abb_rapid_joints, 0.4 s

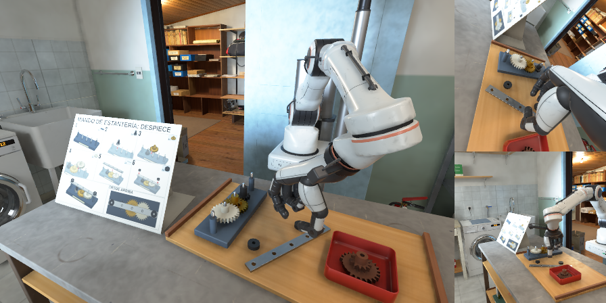R joints -21 45 63 -65 125 99, 652 126 940, 1 3 -100, -51 -86 -4, 18, tips 24 39 154, 24 94 156, 9 61 106, -14 57 94, -31 55 85. Torso joints 484. Base. Camera 1104 210 1306, -80 -46 -38, -49 87 -2
MoveAbsJ [-20.8,45.1,62.7,-64.7,124.6,99.2], vmax, fine, tool0;
g_MoveTo 18.1;
Set_thumb [23.8,38.6,154.3];
Set_index [24.2,94.4,156.0];
Set_middle [8.9,61.5,105.5];
Set_ring [-14.0,57.0,94.0];
Set_little [-30.6,55.3,85.0];
Set_torso [483.7];
Set_base [0.0,0.0,0.0];

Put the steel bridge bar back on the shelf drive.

MoveAbsJ [-20.4,45.8,66.4,-59.0,116.3,105.3], vmax, fine, tool0;
g_MoveTo 18.4;
Set_thumb [23.7,39.2,153.7];
Set_index [24.2,94.8,156.1];
Set_middle [9.0,61.6,105.8];
Set_ring [-14.0,57.0,94.3];
Set_little [-30.4,55.2,85.2];
Set_base [0.1,-0.1,0.0];
